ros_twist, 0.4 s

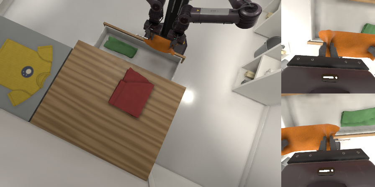R 414 -48 963, 18 0 -98, 0 -100 0, 10. L 415 115 963, 18 -1 -98, 0 -100 1, 12. Base. Camera 998 139 2011, -18 -8 -98, -42 91 0

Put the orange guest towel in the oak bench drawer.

right_twist: {linear: {x: 0.002, y: -0.001, z: -0.001}, angular: {x: 0.00, y: 0.00, z: 0.00}}
right_gripper: {position: 0.006}
left_twist: {linear: {x: 0.002, y: -0.001, z: -0.001}, angular: {x: 0.00, y: 0.00, z: 0.00}}
left_gripper: {position: 0.006}
cmd_vel: {linear: {x: -0.020, y: 0.021}, angular: {z: 0.000}}
